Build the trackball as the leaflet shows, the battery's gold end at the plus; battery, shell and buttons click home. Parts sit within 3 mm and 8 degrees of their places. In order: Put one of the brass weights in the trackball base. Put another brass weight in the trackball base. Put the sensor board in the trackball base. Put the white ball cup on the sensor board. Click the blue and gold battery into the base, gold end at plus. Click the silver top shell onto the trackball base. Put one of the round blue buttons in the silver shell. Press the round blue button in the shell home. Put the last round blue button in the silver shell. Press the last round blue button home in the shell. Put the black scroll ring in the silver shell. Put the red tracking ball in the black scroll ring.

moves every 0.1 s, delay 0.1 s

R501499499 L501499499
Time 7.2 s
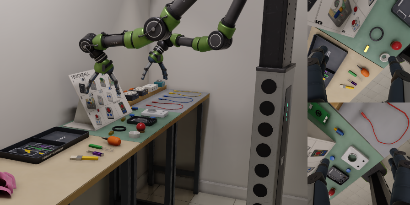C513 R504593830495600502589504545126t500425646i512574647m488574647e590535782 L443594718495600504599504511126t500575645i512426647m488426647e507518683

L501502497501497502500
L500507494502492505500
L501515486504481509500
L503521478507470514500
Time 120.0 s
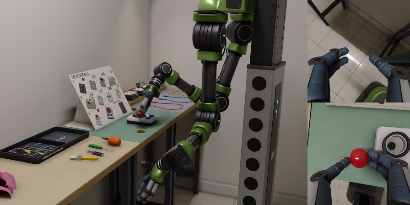C513 R487622743467594503523505597035t500474644i512527646m488526646e584613771 L493680621444582489480500598044t500531645i512470647m488470646e565618686

R492493559494520473500t500523492i500477493
R494497549495517478500
R496501537496513483500
R498503525498508489500
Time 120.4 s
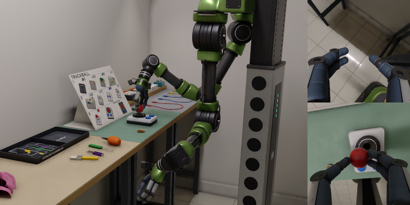C513 R485621760494600501543502590035t500474644i512527646m488526646e571608775 L493680621444582489480500598044t500531645i512470647m488470646e565618686

R499505515499505493500
Rt500523492i500478493m500480494
hold
R501500501i500479493
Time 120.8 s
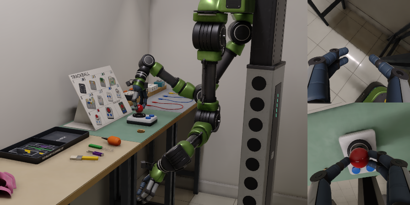C513 R485622764500600500547500588035t500474644i512527646m488526646e569607777 L493680621444582489480500598044t500531645i512470647m488470646e565618686

Rt500522492
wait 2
R502505500
R502511500
R502515500
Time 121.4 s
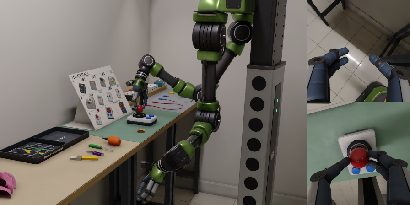C513 R485623764500600500547500588035t500474644i512527646m488526646e569607777 L493680621444582489480500598044t500531645i512470647m488470646e565618686

R502516500
R502513500
R501510500t500517495i500484495m500485496
Rt500506499i500494499m500495499
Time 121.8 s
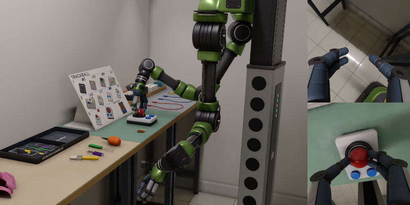C513 R485628764500600500547500588035t500474644i512527646m488526646e571608777 L493680621444582489480500598044t500531645i512470647m488470646e565618686

Rt500499500i500501500m500501500
Rt500498500i500502500m500502500
Rt500498500i500503500m500503500
hold
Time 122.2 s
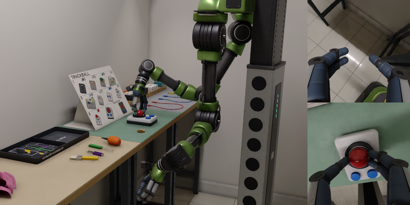C513 R485629763500600501547500588040t500471645i512528646m488528646e572608777 L493680621444582489480500598044t500531645i512470647m488470646e565618686

hold
Ri500502500m500502500
Ri500502500
Ri500502500
hold
Rm500501500
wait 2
R501494501
R501487501500500501500
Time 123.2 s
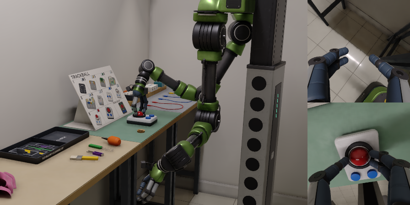C513 R485629764500600501547500588043t500470645i512531646m488530646e572608777 L493680621444582489480500598044t500531645i512470647m488470646e565618686

R502480500502500504500t500499500
R503477500504500509500t500495500i500504500m500504500
R506475499508500516500t500486501i500512501m500513501
R511472499512500522500t500485501i500513501m500514501
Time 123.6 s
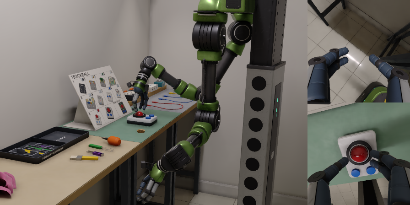C513 R485624764494600503547500588048t500468645i512533646m488532646e572608776 L493680621444582489480500598044t500531645i512470647m488470646e565618686

R519468500514500526500i500510500
R528464501515500527500
R537464502513500523500t500498500
R543466502510500517500
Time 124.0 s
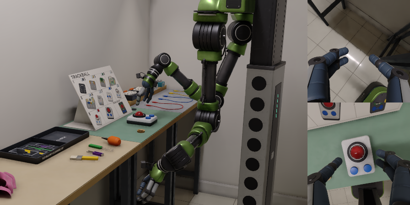C513 R490613764467593517547500588073t500455646i512545647m488544647e583613774 L493680621444582489480500598044t500531645i512470647m488470646e565618686

R539474503506500511500t500499500
R531482502
R519490502
hold
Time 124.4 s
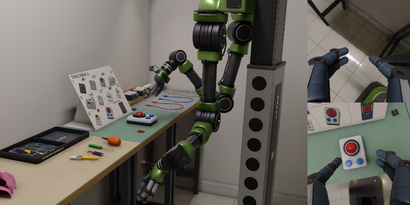C513 R502605765455587523547501588074t500454646i512545647m488545647e597616774 L493680621444582489480500598044t500531645i512470647m488470646e565618686

hold
hold
hold
hold
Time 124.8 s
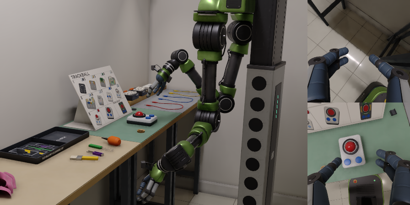C513 R502605765456587523547501588074t500454646i512545647m488545647e597617774 L493680621444582489480500598044t500531645i512470647m488470646e565618686

hold
hold
hold
hold
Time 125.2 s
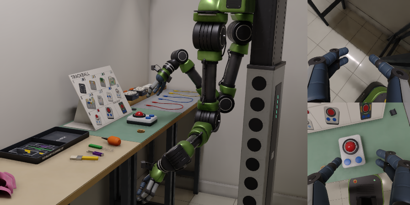C513 R502605765456587523547500588074t500454646i512545647m488545647e597616774 L493680621444582489480500598044t500531645i512470647m488470646e565618686

done
